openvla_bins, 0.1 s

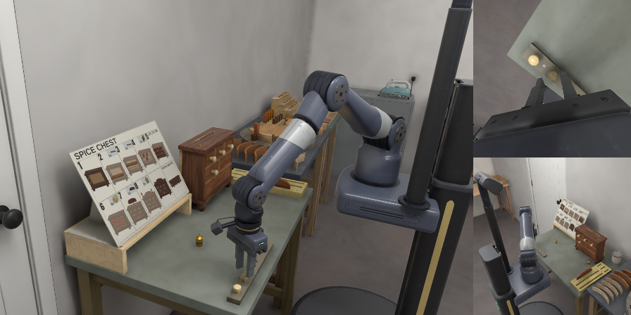R 22 295 1007, -5 94 35, -61 -30 73, 34. Base. Camera 685, 5 -94 -35

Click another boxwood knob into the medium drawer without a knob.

128 133 130 128 128 128 75 128 128 128
